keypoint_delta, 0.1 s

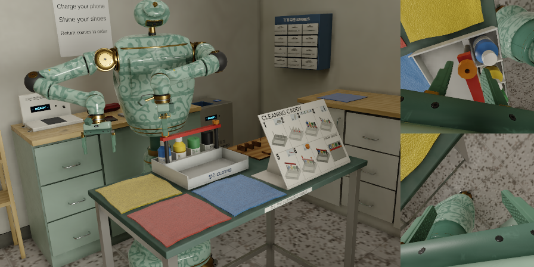R -455 496 1548, 2 99 -16, -100 0 -9, 110. L -164 411 1502, 2 100 0, -12 0 99, 47. Base. Camera 610, -1 27 96, 100 5 0

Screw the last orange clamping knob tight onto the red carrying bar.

L499499500501501494499501505 B500500500
